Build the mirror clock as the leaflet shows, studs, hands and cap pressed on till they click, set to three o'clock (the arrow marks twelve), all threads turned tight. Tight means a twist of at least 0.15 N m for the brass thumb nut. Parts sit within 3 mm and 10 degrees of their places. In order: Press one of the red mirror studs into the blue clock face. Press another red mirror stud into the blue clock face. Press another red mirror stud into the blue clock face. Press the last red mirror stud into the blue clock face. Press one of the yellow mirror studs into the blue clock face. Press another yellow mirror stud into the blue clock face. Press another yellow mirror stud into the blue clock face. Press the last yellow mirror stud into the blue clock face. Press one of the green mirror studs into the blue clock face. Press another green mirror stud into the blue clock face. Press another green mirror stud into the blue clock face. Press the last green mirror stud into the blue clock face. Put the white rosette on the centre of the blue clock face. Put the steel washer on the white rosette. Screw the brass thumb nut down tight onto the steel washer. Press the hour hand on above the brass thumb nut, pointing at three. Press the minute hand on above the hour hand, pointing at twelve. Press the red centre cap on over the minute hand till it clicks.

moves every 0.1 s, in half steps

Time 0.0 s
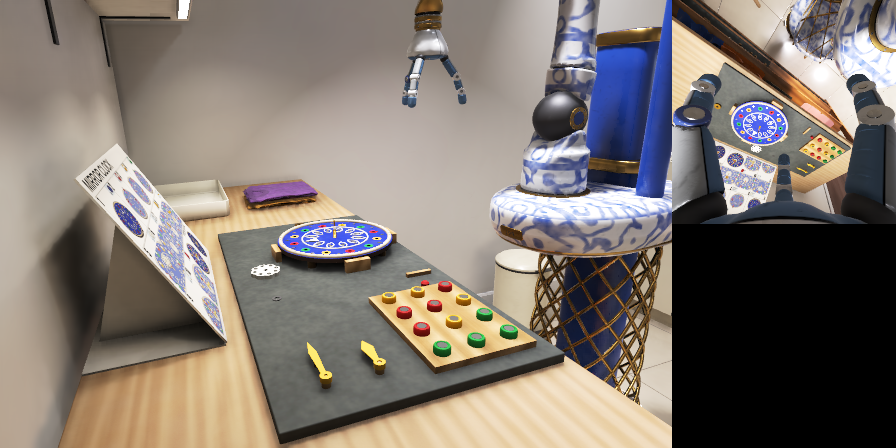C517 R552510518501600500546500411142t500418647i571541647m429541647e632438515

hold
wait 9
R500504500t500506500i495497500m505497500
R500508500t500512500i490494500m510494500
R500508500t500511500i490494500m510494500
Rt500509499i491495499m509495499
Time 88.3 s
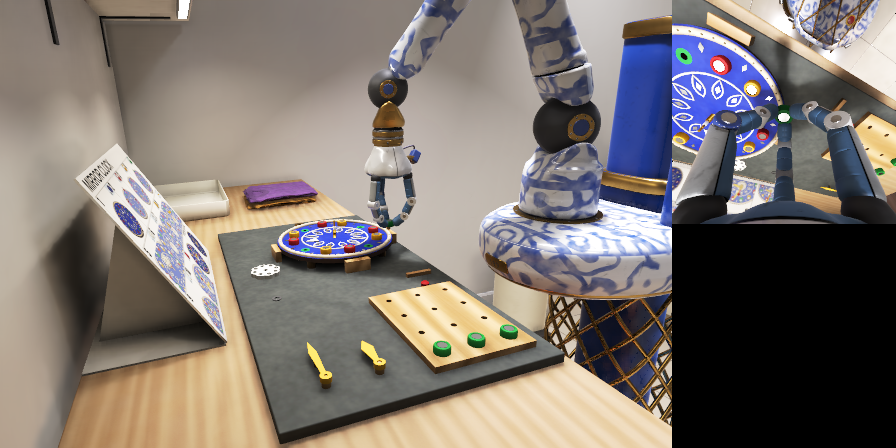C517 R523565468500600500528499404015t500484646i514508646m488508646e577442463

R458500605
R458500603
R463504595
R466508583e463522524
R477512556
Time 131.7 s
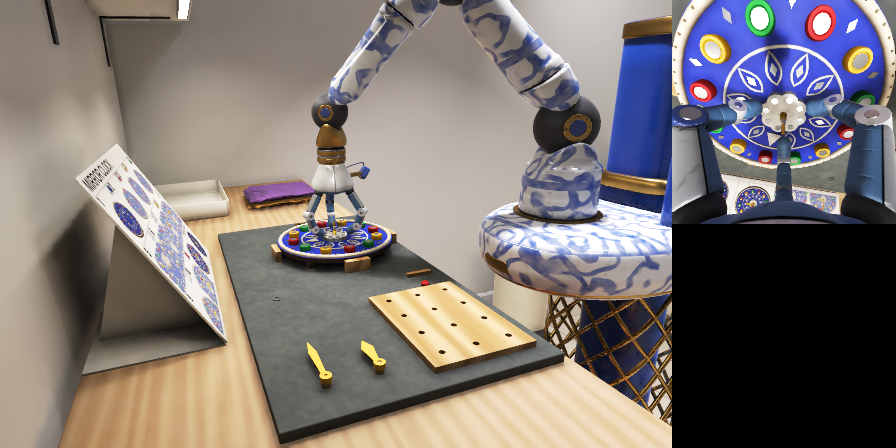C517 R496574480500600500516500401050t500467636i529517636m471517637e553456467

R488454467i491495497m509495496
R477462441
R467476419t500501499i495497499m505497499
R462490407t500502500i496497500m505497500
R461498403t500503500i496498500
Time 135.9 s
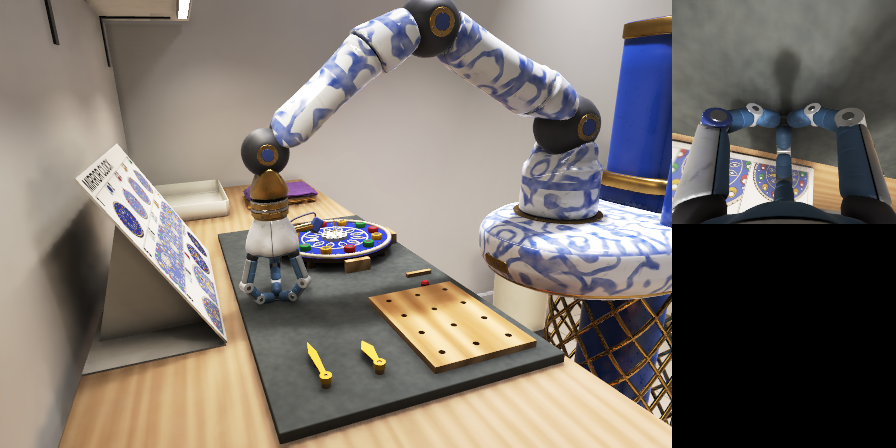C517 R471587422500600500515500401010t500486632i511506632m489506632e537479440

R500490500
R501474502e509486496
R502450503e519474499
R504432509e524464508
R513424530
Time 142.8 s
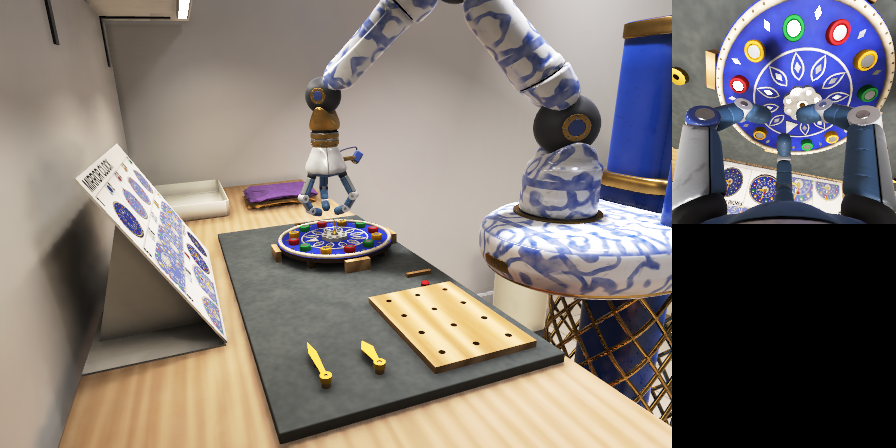C517 R491567489500600500517500401033t500476632i521512632m479512632e554455470

R446492596500488500500i501501500
R444500600500488500500
R446504599501488502500
R446512599501488502500
R453528587501488502500
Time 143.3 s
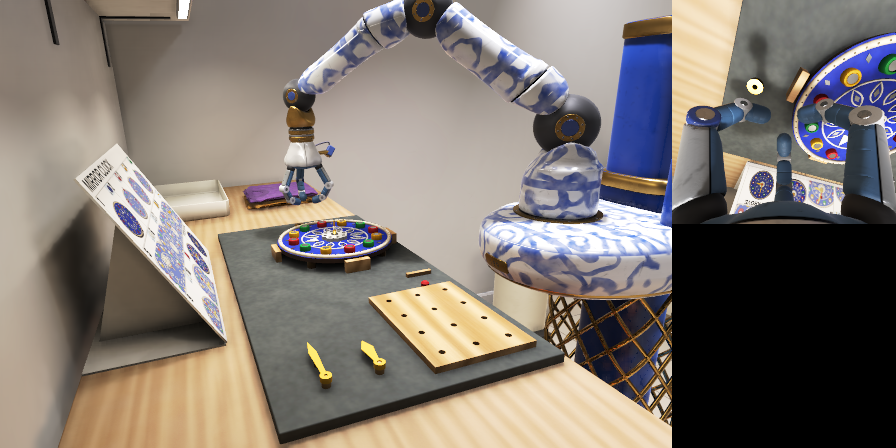C517 R477568515501600499528499404033t500475632i521512632m479512632e544468484

R462550566501488502500
R476558540501488502500
R489550519501488502500
R496532505501490502500
hold
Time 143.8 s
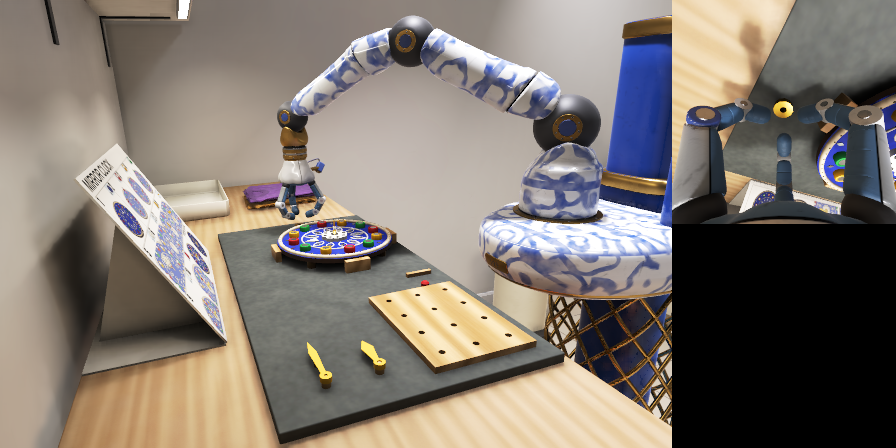C517 R473579522500600499537499407034t500475632i521512632m479512632e538480491

hold
R502500499
hold
R500506500
R500516500
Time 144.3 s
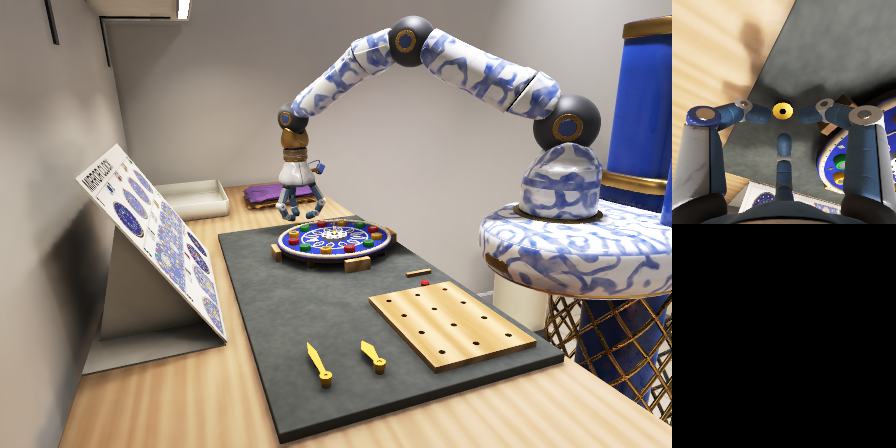C517 R473581522500600499537499407034t500475632i521512632m479512632e538480491

R500524500
R500526500
R500522500t500505500i496498500m504497500
R501516502
R501510502i496498500m504497500
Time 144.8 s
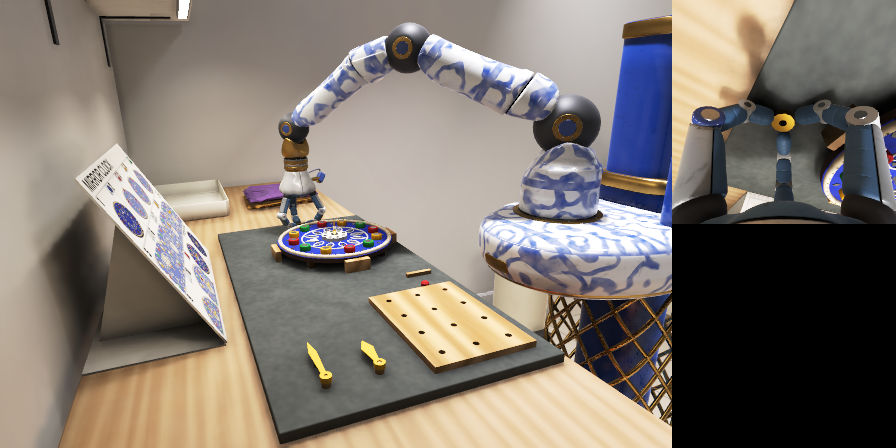C517 R473586522500600499537499407026t500480632i519511632m482510633e536483492

R500504500t500503500i496497500m504498500
Ri496497500m504498500
Rt500498500i496498500m500501500
Rt500499500i499499499m502499499
Rt500502499i496498497m505497497
R500492500
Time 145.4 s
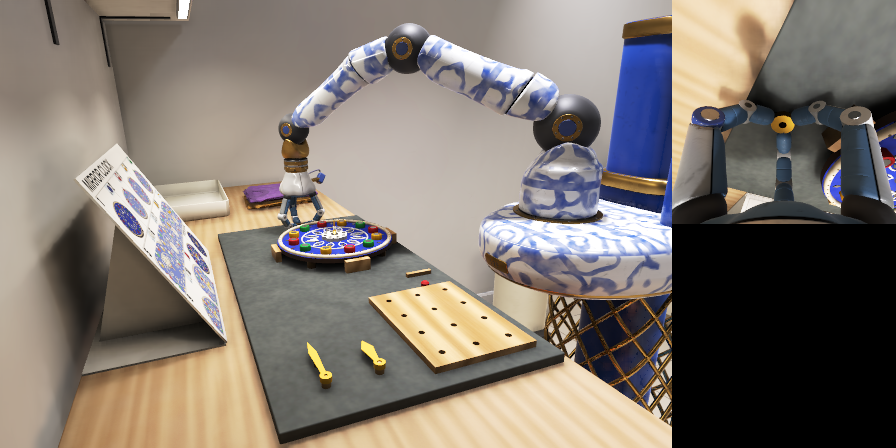C517 R473586522500600499537499407022t500480632i516508632m484509633e536484492

R500478500t500502499i497499498m504498498
R502456496m504498497
R504430492t500502498i497499498
R515418476500492500500
R529424449500480500500i496499498e538430463
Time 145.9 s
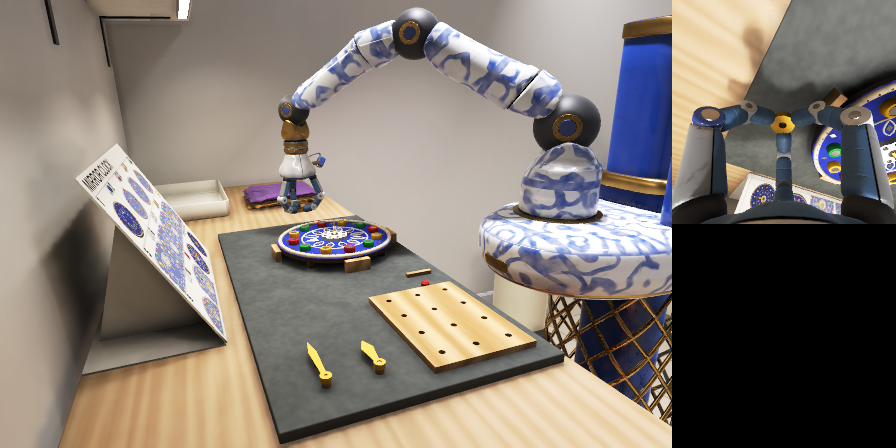C517 R474573520500600500539500408021t500480632i516508632m484509632e541475490

R543444423500470500500t500503499i496498498m505498498
R550468406500468500500i495498498m506497497
R554488401501466497500i495498497
R555498398501466497500
R552502402499466498500t500503498
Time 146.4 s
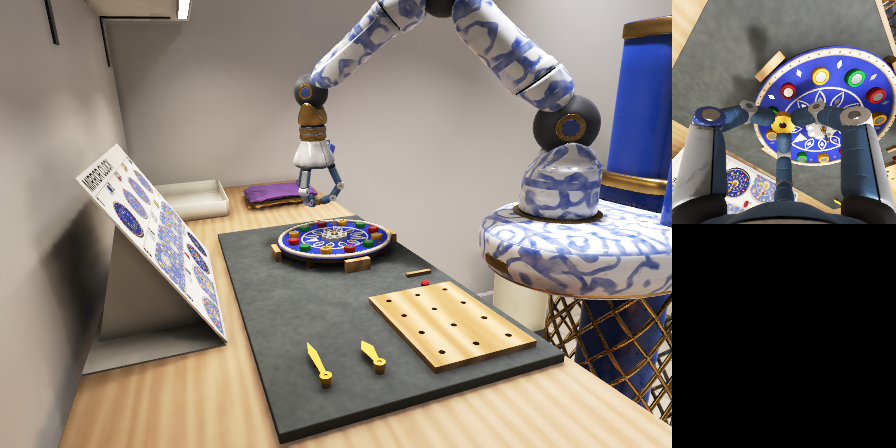C517 R487566497500600501564501423021t500481632i515508631m484509632e552458478

R551504411499466498500
R540508430499468498500
R525514452499468498500
R514514474499474498500
hold
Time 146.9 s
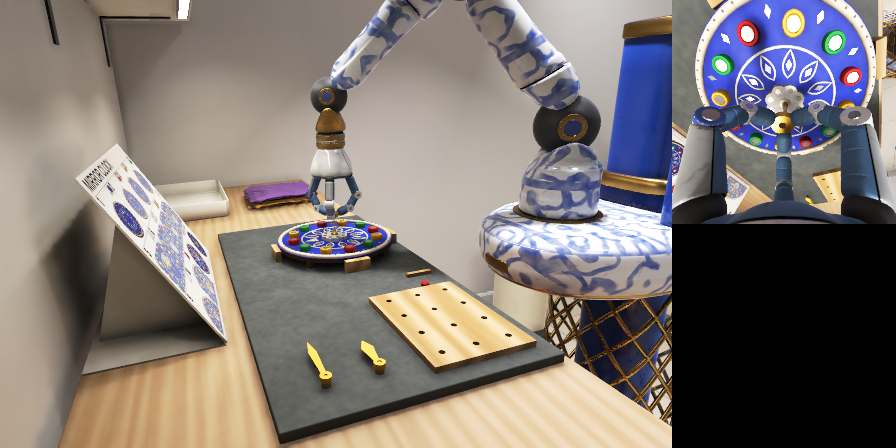C517 R496568480500600500583500444020t500481631i515508631m484509632e558453473

hold
hold
R501500502498500501500
R501504502
R501506502498500501500
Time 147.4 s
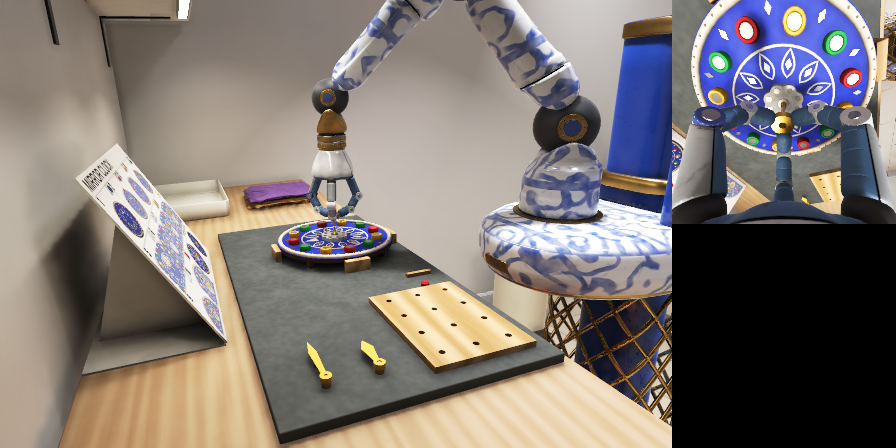C517 R496569481500600499584500445020t500481631i515508631m484509632e558453474

R500508500498500504500
R502506499
R501506502
R501508502
R500510500
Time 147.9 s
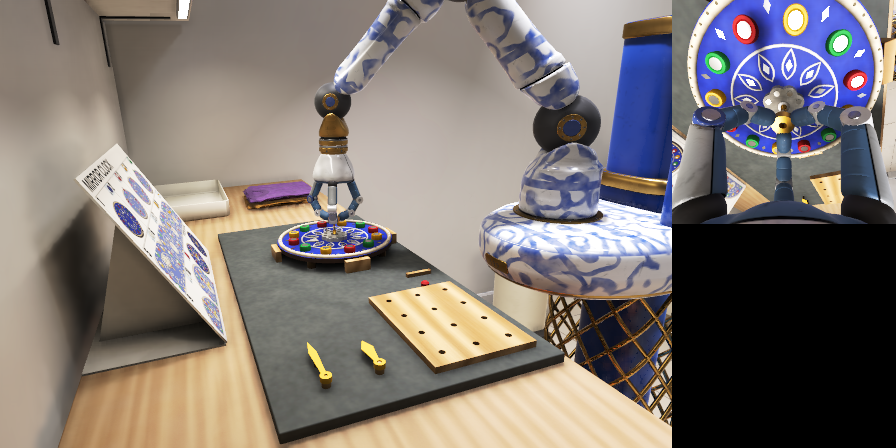C517 R496571481498600498584501445020t500481631i515508631m484509632e557454474

R500510500
R500510500
R500510500
R500510500
R500510500
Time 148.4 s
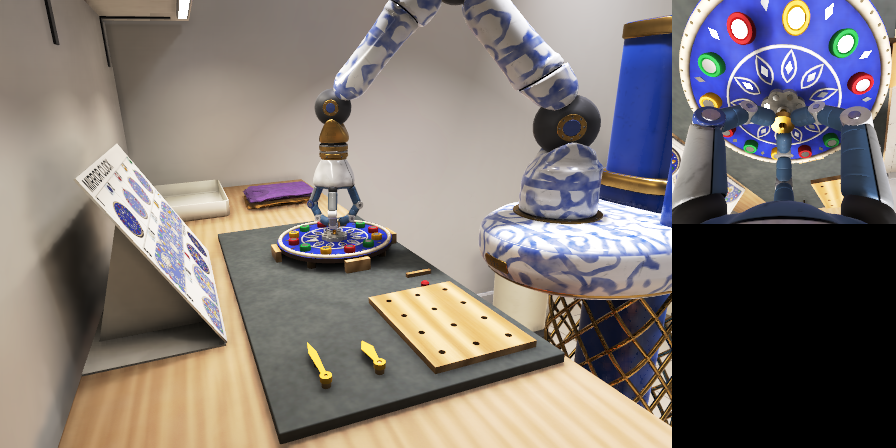C517 R496574480498600498584501445020t500481631i515508631m484509632e556455475

R500510500
R500512500
R500512500
R500508500
R500504500
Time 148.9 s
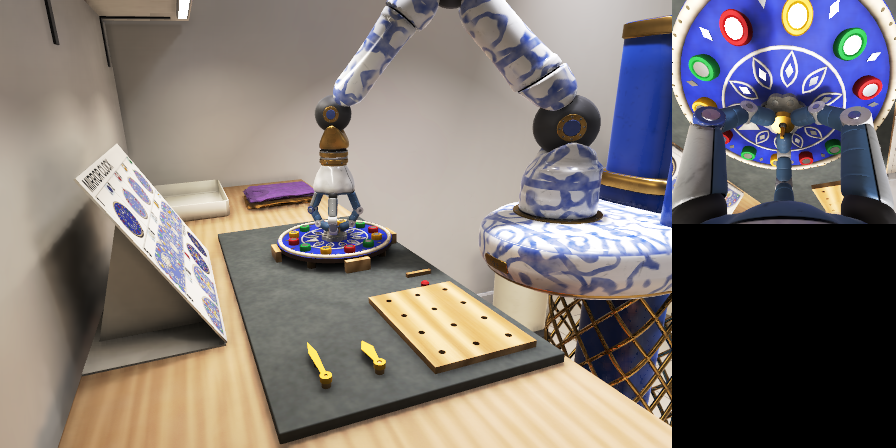C517 R496577480498600498584501445021t500481631i515508631m484509632e554456475

R500502500
Ri495499498m506497496
R500500500
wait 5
R500500500499546498500t500504498i494498497m508496495
R500500500498592497500t500507496i490496494m512494492
R500500500498610497500t500508495i489495493m513493491
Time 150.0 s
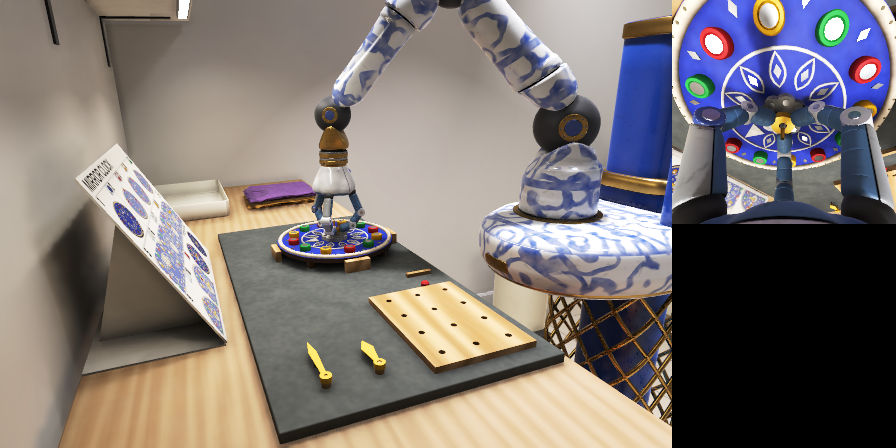C517 R496577480499600498562500421020t500481631i515508631m485509632e554456473

R500500500499612498500i488495493
R501500502499614498500t500508496
R501500502499614498500
R501500502496612498500
R500500500496612498500m512492491e493506464
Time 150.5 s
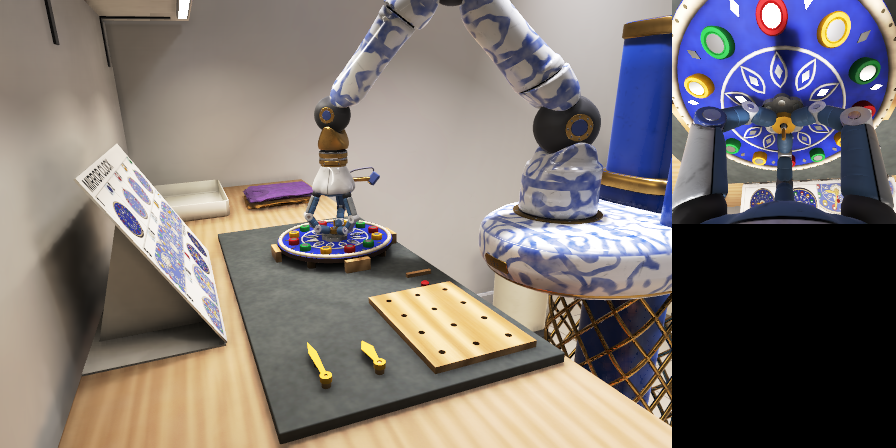C517 R496577480499600498464498407020t500482631i515509632m485510632e552457465

R500500500499612498500
R500500500499614498500
R500500500499614498500
R500500500499612498500
R502500499499612498500
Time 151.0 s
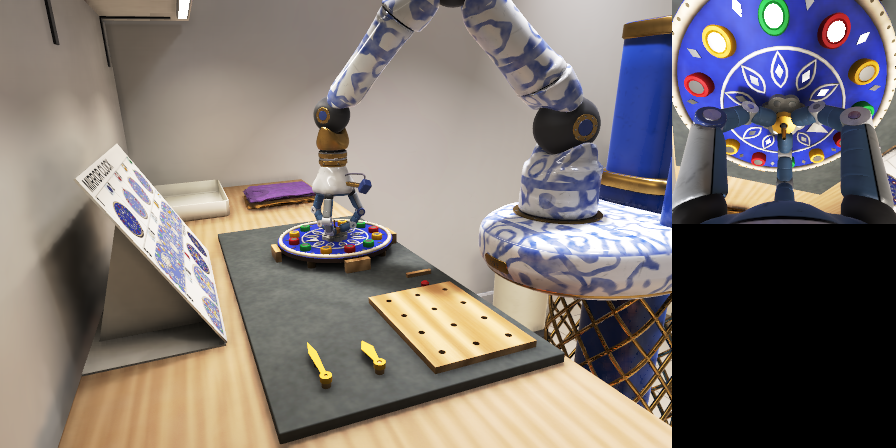C517 R496577481499600499401499483020t500482631i515509632m485510632e550459455

R502500499497614499500
R502500499497614499500
R500500500499612498500e491516458
R500500500499612498500
R502500499500612500500
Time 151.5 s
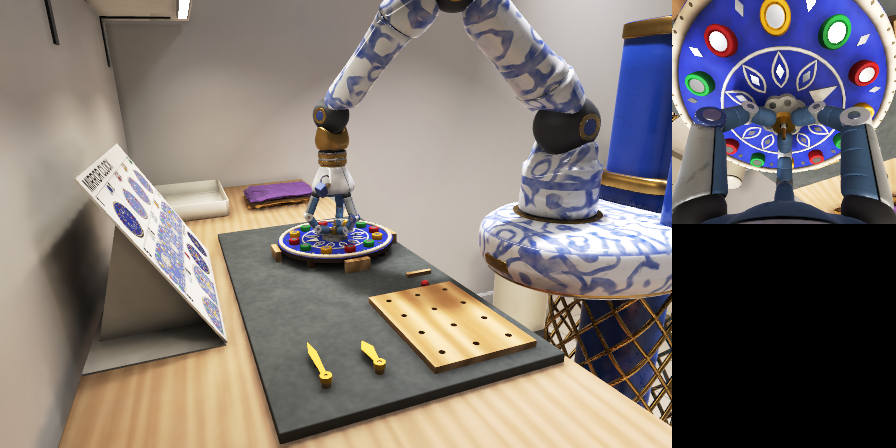C517 R496577481499600499436500577020t500482631i515509632m485510632e548462445

R502502499500612500500
R502500499500612500500
R502500499499614498500i487495492e492526460
R502500499499614498500
R502500499500612500500
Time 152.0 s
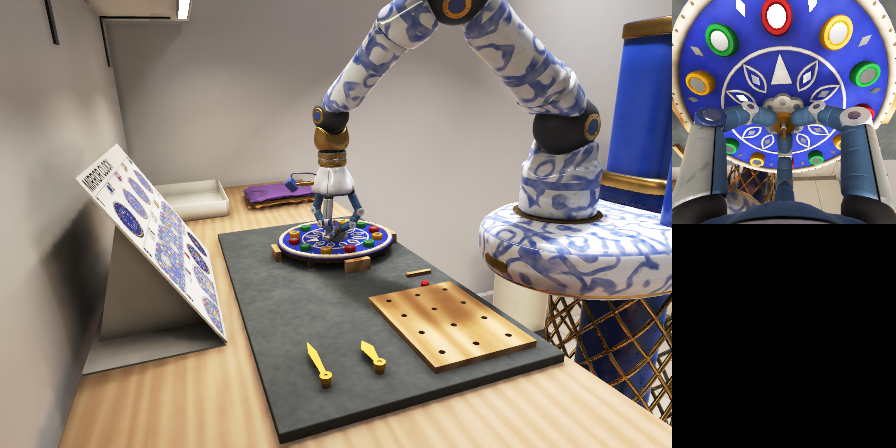C517 R496577481500600500533500594020t500482631i515509632m485510632e546468435

R502502499500612500500
R502502499500612500500e492532462
R501502497500614500500t500505497i490496494m509493494
R501502497500614500500t500502499i496499498m503498498
R501502497499606498500t500499500i501500500m499500500
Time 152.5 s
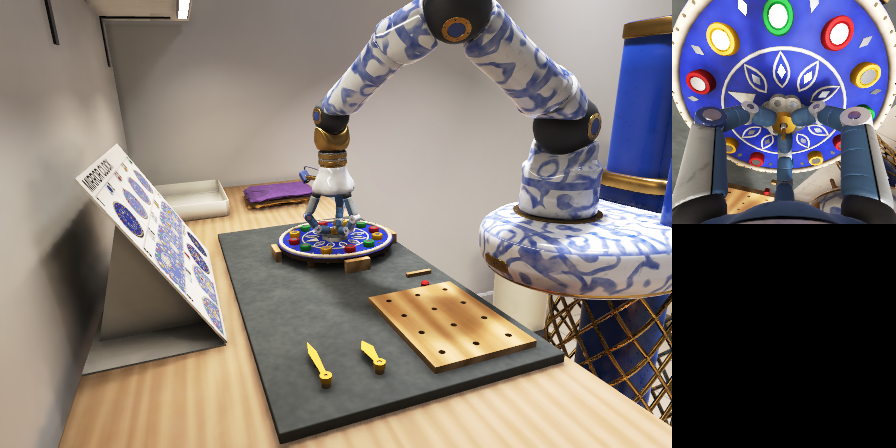C517 R496577481500600500598500519020t500482631i516509632m485510632e544476427

R501502497499566498500t500498500i501501500m499501500
R502502499500524500500t500498500i501501500m498501500
Rt500497500i501502500m498501500
R500500500m498501500
R500500500500492500500
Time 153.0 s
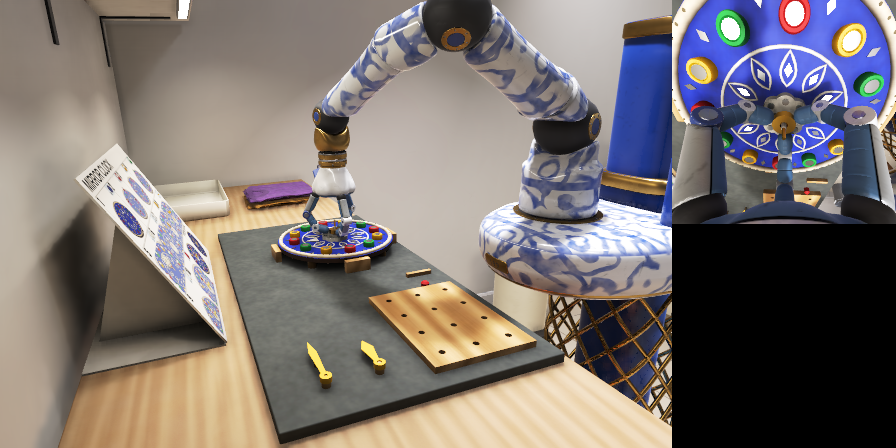C517 R496577480500600500599500490027t500478632i518510632m483512632e544478425

R500500500500454500500e502492506
R500500500500412500500m499500500
R500498500502392499500
R501498502502388499500i501500500
R500498500500386500500t500500501m499500500
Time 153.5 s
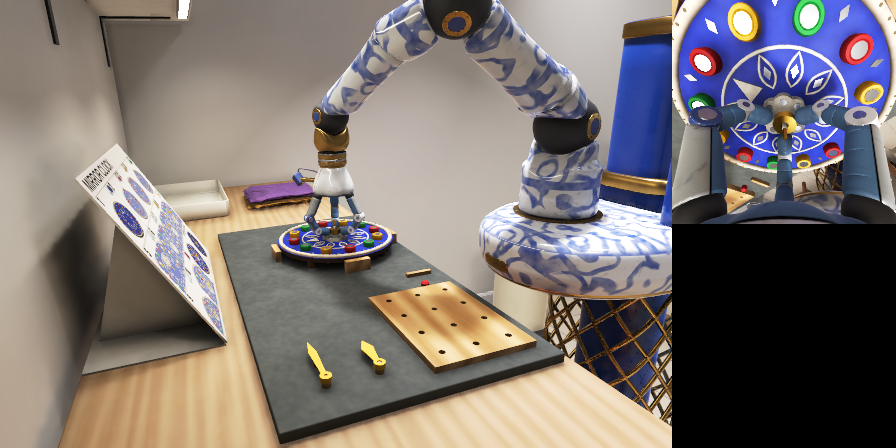C517 R496577480500600501581500559028t500478632i519511632m482512632e545473430

R500500500500386500500e507474532
R500500500500388500500i501501500
R500498500500388500500t500499500
R499498503500386500500
R501500502500386500500
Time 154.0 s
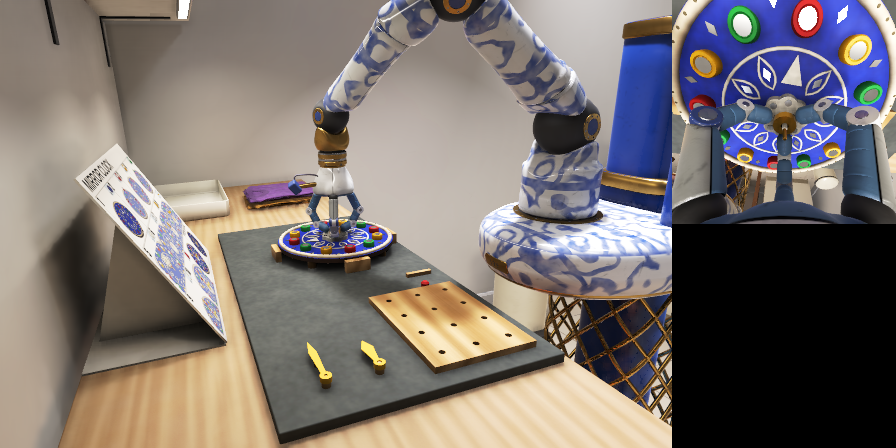C517 R496577481500600500490500599030t500477632i520512633m481512632e547465439

R500500500500388500500
R500498500500388500500e507484532
R500498500500388500500
R500500500500388500500
R500498500500386500500
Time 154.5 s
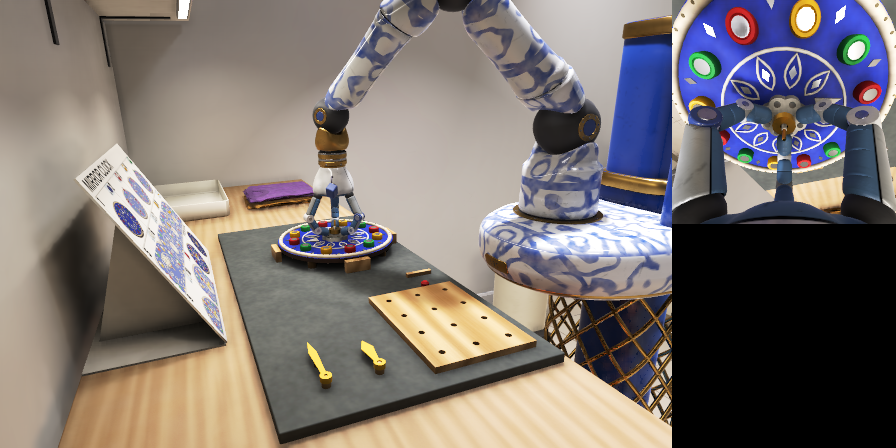C517 R496577480500600500409500542030t500477632i520512633m481512632e549461449

R500498500500386500500
R500498500500388500500
R500500500501388502500
R500500500501388502500
R500500500502388499500e503494527
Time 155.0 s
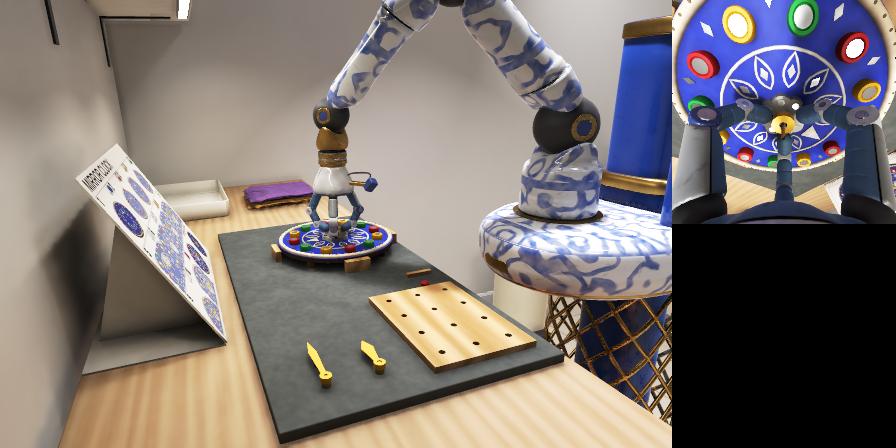C517 R496577480500600500418499443030t500477632i520512633m481512632e551458459

R500500500502388499500
R500500500500386500500
R501498502500386500500
R501498502500388500500
R500500500500388500500
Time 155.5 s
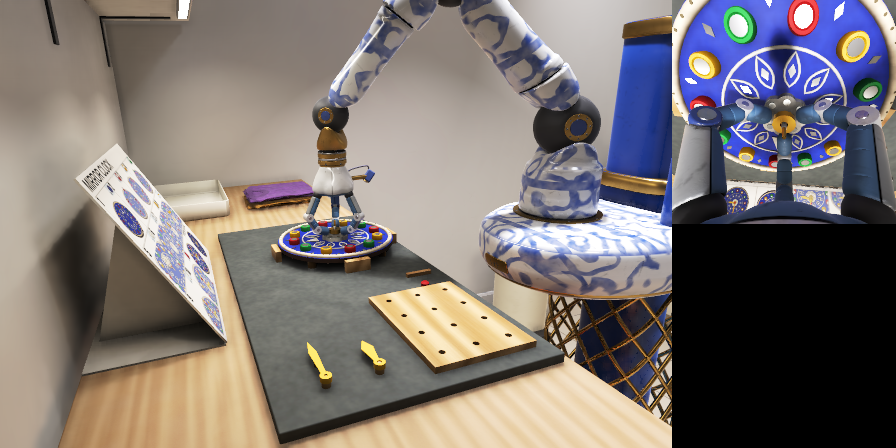C517 R496577481500600500507500400030t500477632i520512633m481512632e552457467

R500500500500388500500t500503500i498499500m502498500e505500526
R500500500500388500500t500505500i496497500m503497500
R502500499501394502500
R500500500501432502500t500504500i496497500m504498500
Rt500499500i495498500m504498500
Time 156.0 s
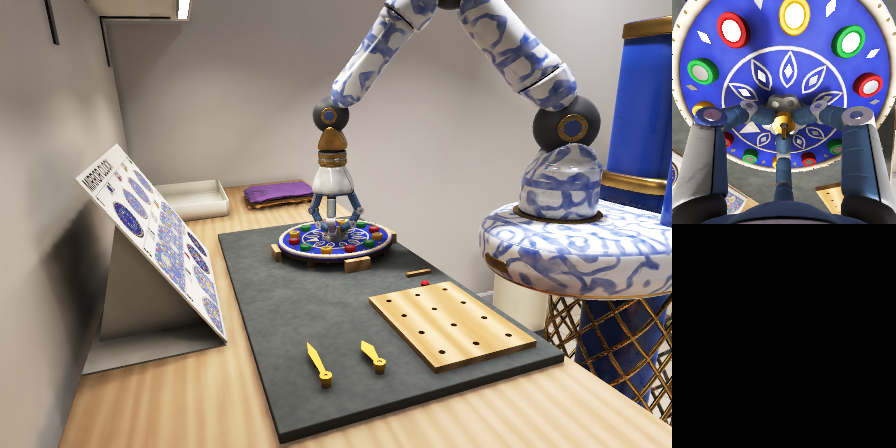C517 R496577481500600500583500444023t500481633i517509633m483509632e553457474

Rt500499500i499500500m501500500
Rt500503498i494497496m505498497
R500500500500508500500t500508495i490494492m509496493
R500500500499546498500t500504497i494497495m506497496
R500498500499588498500t500504497i493496495m506497496
